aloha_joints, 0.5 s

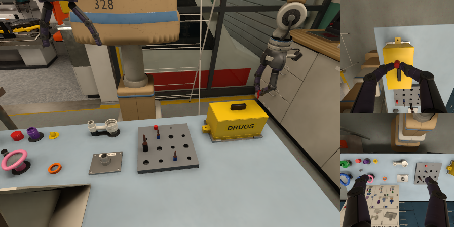R joints 130 17 -99 123 -71 33 108, 282 -130 347, 0 0 -100, 0 100 0, 126, tips 0 -74 146, 0 74 147. L joints 109 70 -120 103 -77 5 -56, 330 472 181, 0 -1 -100, 100 4 0, 7, tips 0 11 144, 0 -12 146. Torso joints 638. Base. Camera 830 105 505, -77 7 -63, 9 100 1
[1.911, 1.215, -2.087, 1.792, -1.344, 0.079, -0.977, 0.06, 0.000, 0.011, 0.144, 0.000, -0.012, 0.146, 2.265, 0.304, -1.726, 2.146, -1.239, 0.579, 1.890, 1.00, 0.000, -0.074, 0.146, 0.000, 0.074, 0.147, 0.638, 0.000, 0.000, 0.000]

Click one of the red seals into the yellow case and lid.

[1.626, 1.171, -2.162, 1.515, -1.026, 0.049, -1.181, 0.00, 0.000, -0.019, 0.125, 0.000, 0.034, 0.110, 2.265, 0.305, -1.726, 2.148, -1.239, 0.579, 1.889, 1.00, 0.000, -0.074, 0.146, 0.000, 0.074, 0.147, 0.638, 0.000, 0.000, 0.000]
